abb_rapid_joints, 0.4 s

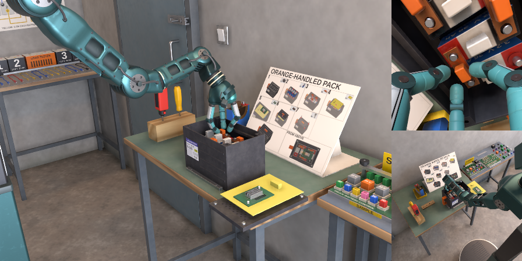R joints -10 36 66 -35 -82 -111, 615 33 135, 6 5 -100, -52 86 1, 25, tips 0 -18 153, 23 13 153, -15 9 153. Torso joints 822. Base. Camera -121 -1083 630, 46 82 -35, 86 -51 -7
MoveAbsJ [-9.7,35.6,65.6,-35.2,-82.3,-111.0], vmax, fine, tool0;
g_MoveTo 25.1;
Set_thumb [0.0,-18.0,152.6];
Set_index [23.2,13.4,152.5];
Set_middle [-15.3,8.9,152.6];
Set_torso [822.1];
Set_base [0.0,0.0,0.0];

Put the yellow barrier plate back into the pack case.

MoveAbsJ [-8.7,35.4,76.5,-35.1,-91.4,-116.5], vmax, fine, tool0;
g_MoveTo 37.9;
Set_thumb [0.0,-27.0,152.6];
Set_index [24.2,13.4,152.5];
Set_middle [-23.4,13.9,152.9];
